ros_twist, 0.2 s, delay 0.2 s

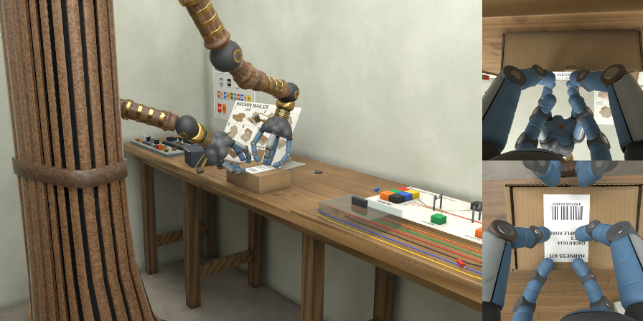R 633 -228 98, -34 14 -93, 87 42 -26, 55, tips 0 -38 179, 38 0 179, -2 37 178, -36 2 178. L 528 -179 103, 75 -30 -59, -12 82 -57, 36, tips 0 28 178, 28 0 178, 0 -28 179, -28 0 178. Base. Camera -1090 -1366 594, 78 58 -23, 59 -81 -1

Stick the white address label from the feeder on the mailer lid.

right_twist: {linear: {x: 0.002, y: 0.000, z: -0.001}, angular: {x: 0.00, y: 0.00, z: 0.00}}
right_gripper: {position: 0.067}
right_thumb: {thumb_x: 0.000, thumb_y: 0.000, thumb_z: 0.000}
right_index: {index_x: 0.000, index_y: 0.000, index_z: 0.000}
right_middle: {middle_x: 0.005, middle_y: 0.002, middle_z: 0.001}
right_ring: {ring_x: -0.006, ring_y: -0.002, ring_z: 0.001}
left_twist: {linear: {x: 0.030, y: 0.064, z: 0.009}, angular: {x: 0.06, y: 0.06, z: -0.40}}
left_gripper: {position: 0.037}
left_thumb: {thumb_x: 0.000, thumb_y: 0.000, thumb_z: 0.000}
left_index: {index_x: 0.000, index_y: 0.000, index_z: 0.000}
left_middle: {middle_x: 0.000, middle_y: 0.000, middle_z: 0.000}
left_ring: {ring_x: 0.000, ring_y: 0.000, ring_z: 0.000}
cmd_vel: {linear: {x: 0.000, y: 0.000}, angular: {z: 0.00}}
